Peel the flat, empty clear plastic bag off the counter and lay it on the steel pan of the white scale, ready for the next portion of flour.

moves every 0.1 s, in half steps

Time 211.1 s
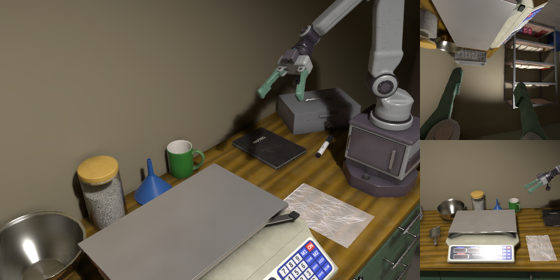C532 R538614488452546425577482439100

hold
R502504497504498498500
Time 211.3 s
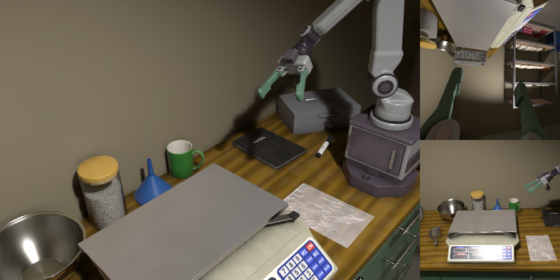C532 R538614488452546425577482439100

R505512493510494497500
R510526490521486495500
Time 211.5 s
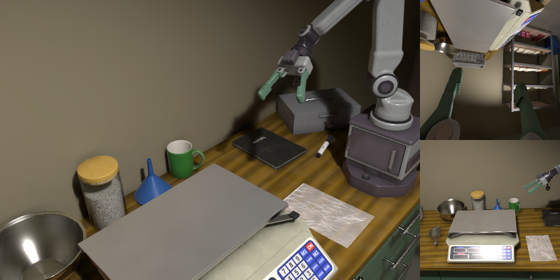C532 R539615487454549426578483440100

R518542486535480493500
R523556482547472492500
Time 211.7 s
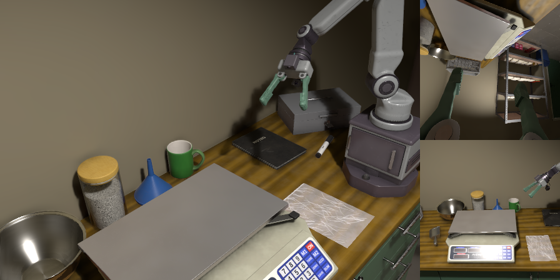C532 R541621485463562431583490446100

R526566484555466495494
R528572485558460502500
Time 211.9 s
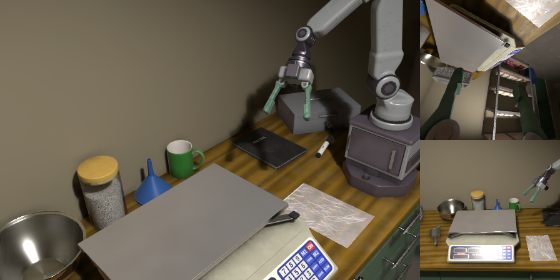C532 R544629483472576442590499456094

R525572486556454508491
R525572486552450510500
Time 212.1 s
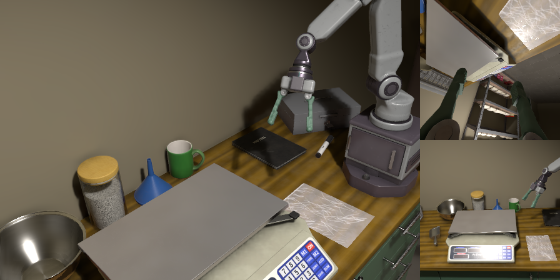C532 R547636481478586454596510474087

R525572486546448511493
R523570485541444515500
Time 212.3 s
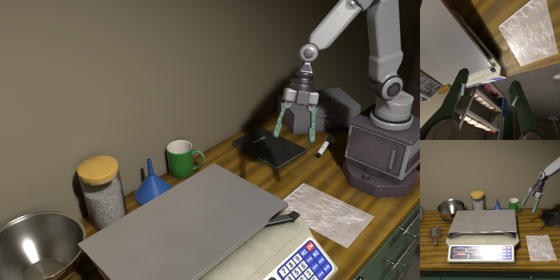C532 R549644479482592465598517496080

R523568485536440516492
R523568482531438515500
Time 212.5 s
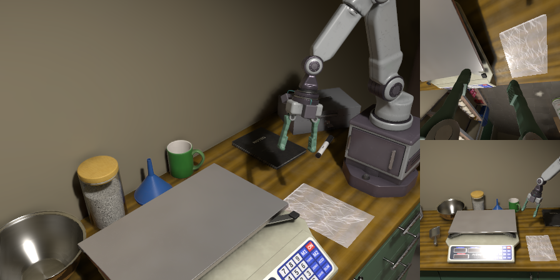C532 R552652477483595473595522521072

R524568480528436515493
R523566482524434517500
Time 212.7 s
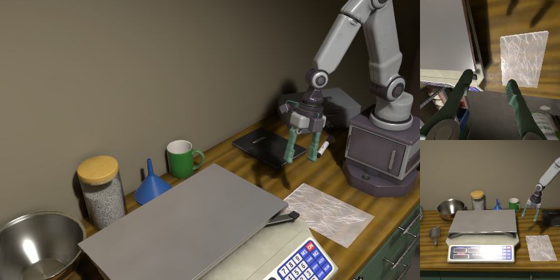C532 R554659475483596479586525545066

R522564484522434518495
R522562484520436517500
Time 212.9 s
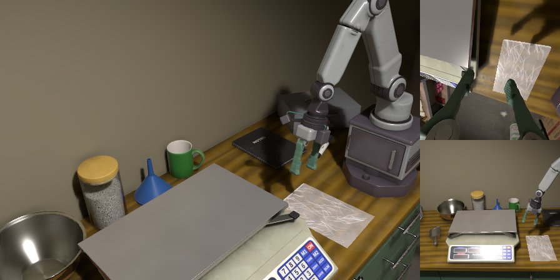C532 R556666473481597483570525567061

R519560484517434517497
R518558486516434519500
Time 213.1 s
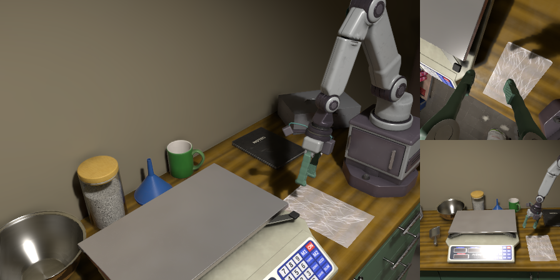C532 R558673472479596484549524584058

R515554489516436519500
R513550492515438520500
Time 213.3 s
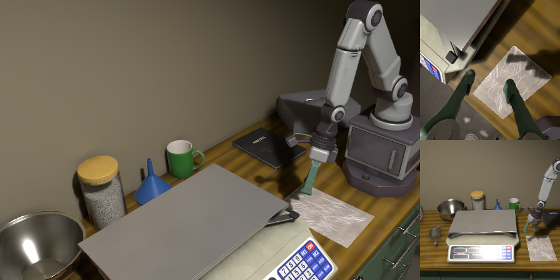C532 R560679470475596485526522594058

R509548494516436522500
R509548494515434523500
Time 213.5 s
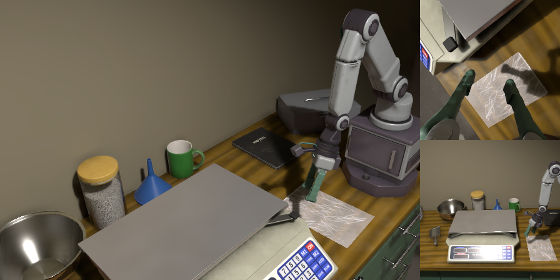C532 R561684470471594484501517599058

R508546496515434523500
R508544496513434524500
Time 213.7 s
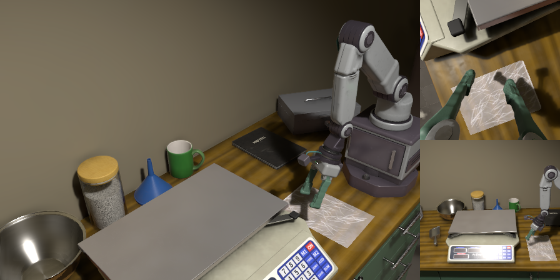C532 R562689469466592482476510596058

R508542496509432521500
R509540494506436519500
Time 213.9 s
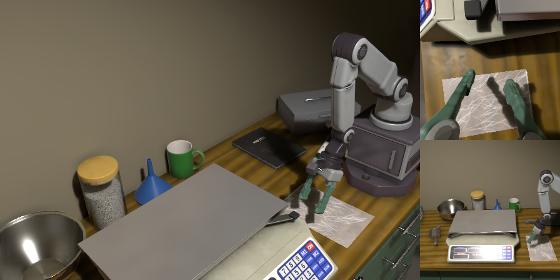C532 R563694469465590476452504587058

R508536496500444517500
R507528497498456513500
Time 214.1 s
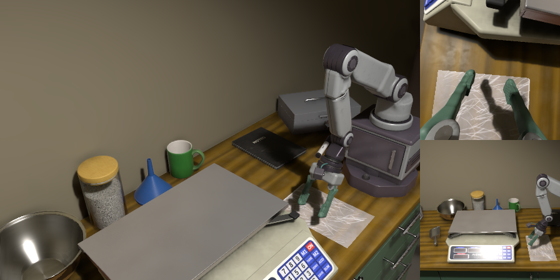C532 R564698469465588469435501576058

R507518497497472508500
R504510498497484505500
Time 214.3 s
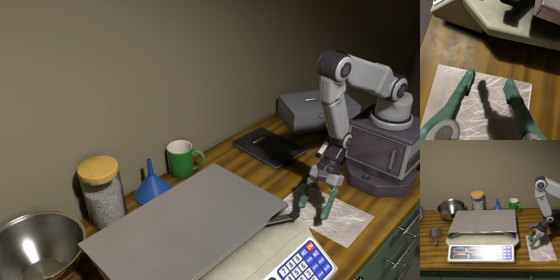C532 R564699468465587465429500570058

hold
hold
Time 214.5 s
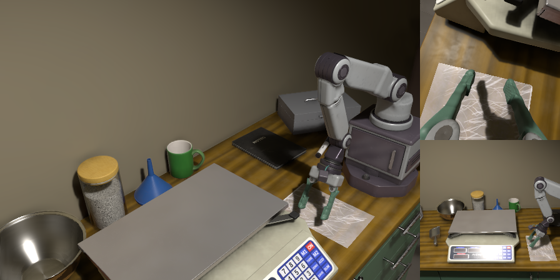C532 R564699468465586464427500569058

hold
R497508500
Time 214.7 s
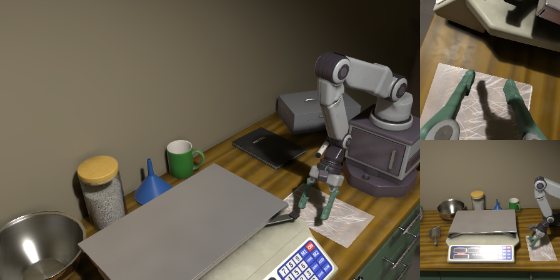C532 R564700468465586464428500569058

R496518499
R497528498
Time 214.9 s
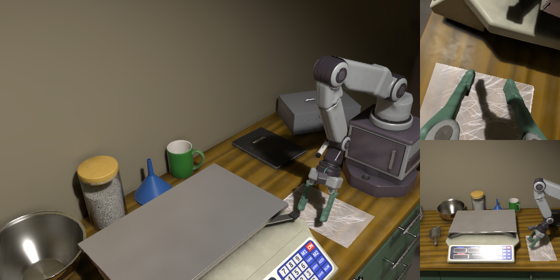C532 R564702468465586464428500569058

R495536497
R497534498501500498500
